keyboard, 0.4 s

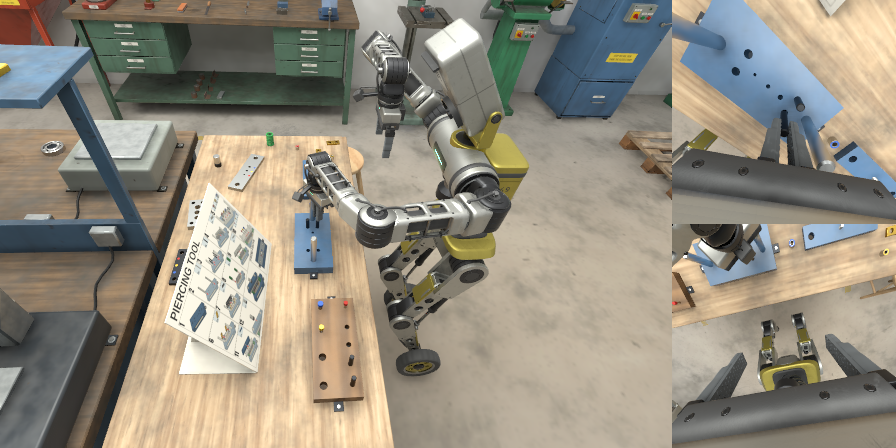R 169 588 892, 0 100 0, -7 0 100, 110. L -15 830 820, 0 100 0, -55 0 83, 11. Base. Camera 921, 4 73 69, 100 -5 0

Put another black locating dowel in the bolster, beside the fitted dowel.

L> f9 x11
